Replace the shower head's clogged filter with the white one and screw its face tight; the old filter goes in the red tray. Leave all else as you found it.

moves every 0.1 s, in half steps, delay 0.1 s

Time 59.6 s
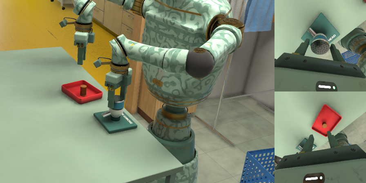C525 R459640598500600500506500600046e441573667 L498660556500600500531500595071e560597517

L503498500500414500500
L501498502500438500460
L501498502500470500460
L501500502500502500460
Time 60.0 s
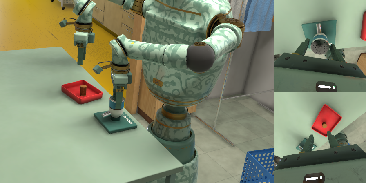C525 R459640598500600500506500600046e441573667 L498660555500600500476500597055e559593517

L501500502500530500490
L501500502500550500490
L501500502502576499490
L501500502502598499500
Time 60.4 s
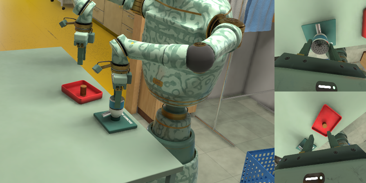C525 R459640598500600500506500600046e441573667 L498660555500600500501500600055e559596517

L501500502502608499500
L501500502502610499500e504536502
L501500502502610499500
L501500502502610499500
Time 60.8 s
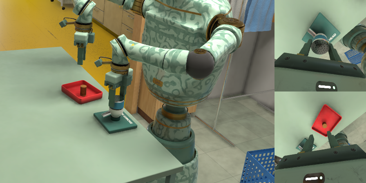C525 R459640598500600500506500600046e441573667 L498660555499600499571501570055e560602517

L501500502503610498500
L501500502502610496500
L501500502502610496500
L501500502502610496500
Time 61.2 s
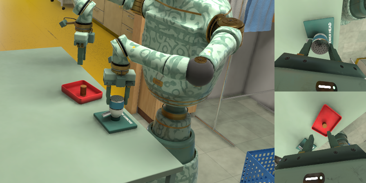C525 R459640598500600500506500600046e441573667 L498660555498600500600502498055e561608518

L501500502502610496500e497532510
L501500502500610497500
L501500502500610497500
L501500502499610496500
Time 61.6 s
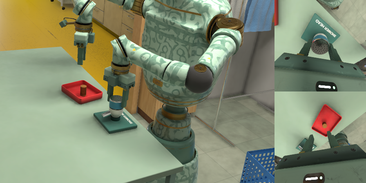C525 R459640598500600500506500600046e441573667 L498660555498600500568501426055e562614520

L501500502499610496500
L501500502500610497500e496530515
L500500503499610498500
L500500503499610498500
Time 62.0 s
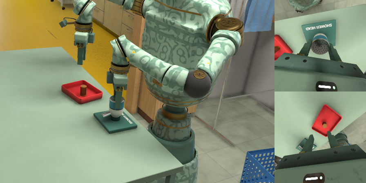C525 R459640598500600500506500600046e441573667 L498660555499600501494501400055e562620522

L500500503499610498500
L500500503499606498500e496530518
L500500503500588500500
L500500503500564500500
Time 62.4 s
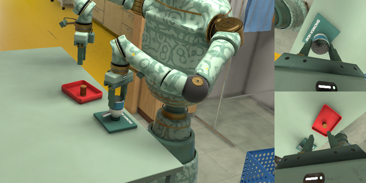C525 R459640598500600500506500600046e441573667 L498660555500600500426500432055e561626525

L500500503500536500500
hold
hold
hold
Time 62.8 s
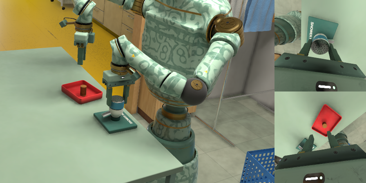C525 R459640598500600500506500600046e441573667 L498660555500600500413500451055e561627526

L500500503500494500516
L500500503500486500500
L500500503500468500500
L500500500500450500500
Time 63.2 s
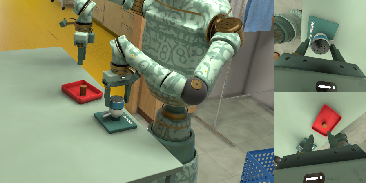C525 R459640598500600500506500600046e441573667 L498660556500600500417500445071e561627526

L502500499500424500500
L503498500500402500500e501476487
L501498502498392501500
L501498502498390501500
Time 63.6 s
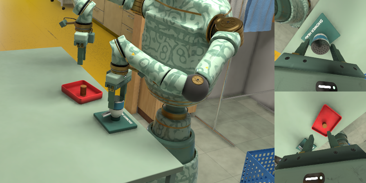C525 R459640598500600500506500600046e441573667 L498660556500600500471500404071e561621523

L501498502500390500500
L500498500500390500500e499472488
L500500500500390500500
L500500500498390501500
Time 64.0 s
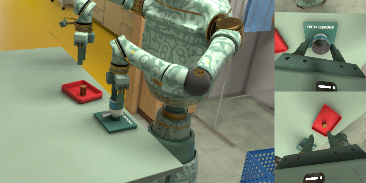C525 R459640598500600500506500600046e441573667 L498661556500600500549500413071e561615520

L502498499498390501500
L501498502500390500500e498474494
L501498502500390500500
L501498502500390500500
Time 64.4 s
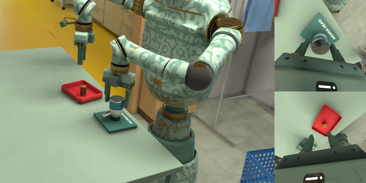C525 R459640598500600500506500600046e441573667 L498660556500600500597500475071e561609519

L502498499500390500500
L500500500500390500500
L501500502499392498500e496478498
L501498502499392498500
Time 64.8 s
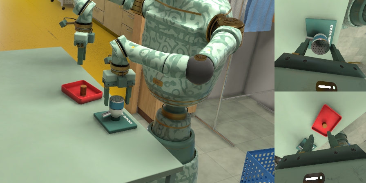C525 R459640598500600500506500600046e441573667 L498661555500600500585500552071e560603518

L501498502498390501500
L500498500498390501500
L502498499500390500500
L500498500500394500500
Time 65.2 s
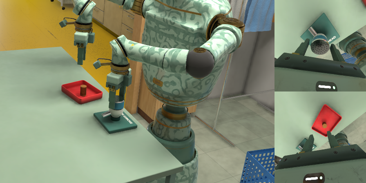C525 R459640598500600500506500600046e441573667 L498660555500600500522500598071e560597517

L501498502500412500500
L501498502500438500460
L501498502500472500460
L501500502500502500460
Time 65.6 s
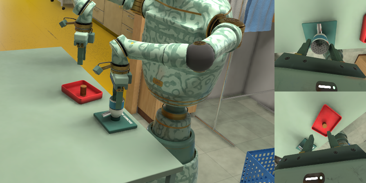C525 R459640598500600500506500600046e441573667 L498660555500600500475500597055e559593517

L501500502500528500490
L501500502500550500490e504524499
L501500502500576500490
L501502502502598499500
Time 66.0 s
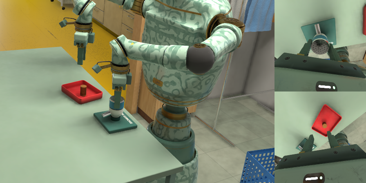C525 R459640598500600500506500600046e441573667 L498660555500600500509500600055e560597517

L501502502502608499500
L501502502502610499500
L501502502502612499500
L501502502502612499500
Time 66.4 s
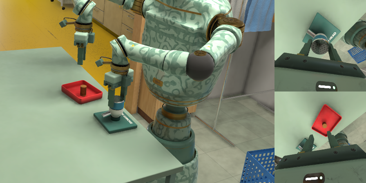C525 R459640598500600500506500600046e441573667 L498660555499600499571501571055e560601518

L501502502502610499500
L501502502503610498500
L501502502502610496500e500534507
L501502502502610496500
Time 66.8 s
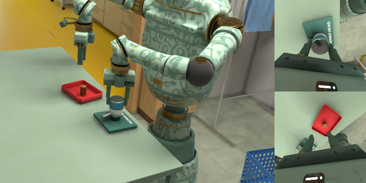C525 R459640598500600500506500600046e441573667 L498660555499600500599501488055e561608518

L501502502502610496500
L501502502500610497500
L501502502500610497500
L501502502500612497500
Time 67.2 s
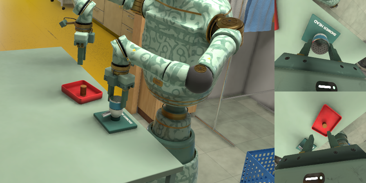C525 R459640598500600500506500600046e441573667 L498660555498600500561501420055e562614520

L501502502499612496500e495532514
L501502502499610496500
L501502502500610497500
L500502503499610498500
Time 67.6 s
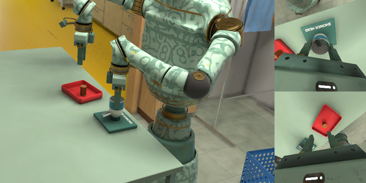C525 R459640598500600500506500600046e441573667 L498661555499600501484500401055e562620522

L500502503499610498500
L500502503499606498500e497532520
L500502503499588498500
L500500503500564500500
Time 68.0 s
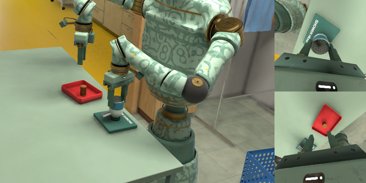C525 R459640598500600500506500600046e441573667 L498661555500600500422500437055e561626525

L500500503500536500500
hold
hold
L500500503500494500517
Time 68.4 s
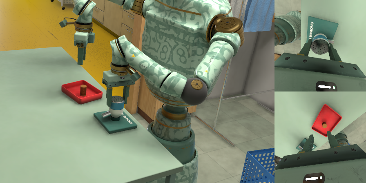C525 R459640598500600500506500600046e441573667 L498661555500600500413500451055e561627526

L500502503500486500500
L500500500499470498500
L502498499500450500500
L503498500500424500500
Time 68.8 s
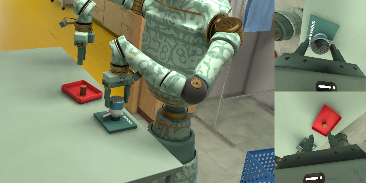C525 R459640598500600500506500600046e441573667 L498661556500600500425500433072e561625525

L501500502500404500500e501478487
L500500500498396501500
L500498500498394501500
L500498500500392500500e499474488
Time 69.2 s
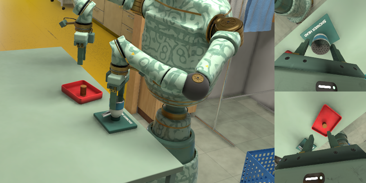C525 R459640598500600500506500600046e441573667 L498661556500600500489500401072e561619522

L501498502500392500500
L503500500500392500500
L502498499498392501500
L500498500498392501500e500476493
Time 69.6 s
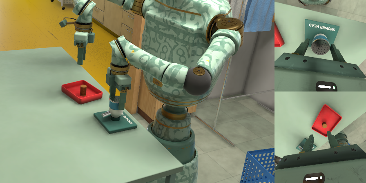C525 R459640598500600500506500600046e441573667 L498661555500600500563500422072e561613520

L501498502500394500500
L501500502500394500500
L500498500499392498500
L500498500499392498500
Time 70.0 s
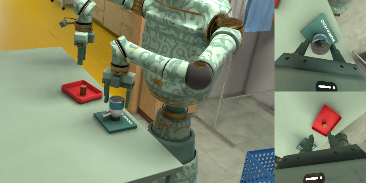C525 R459640598500600500506500600046e441573667 L498661555500600500599500489072e561608518

L501498502498392501500e499478496
L503500500498392501500
L502498499500394500500
L500498500500394500500
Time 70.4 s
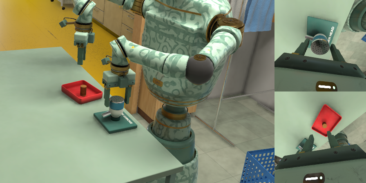C525 R459640598500600500506500600046e441573667 L498661555500600500578500563072e560602518

L501498502498392501500
L501498502498392501500
L501498502500392500500
L500500500500392500500
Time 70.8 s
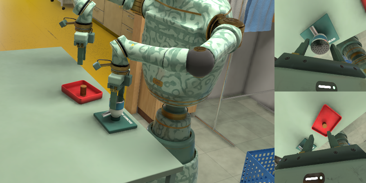C525 R459640598500600500506500600046e441573667 L498661556500600500510500599072e559596517

L500500500500396500500e494480502
L500498500500416500500
L501498502500440500477
hold
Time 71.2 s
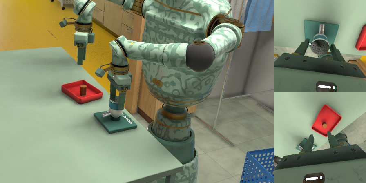C525 R459640598500600500506500600046e441573667 L498661555500600500450500587072e559592518

L501500502500502500500
L501500502500528500500
L501500502500550500500
L501500502502578499493
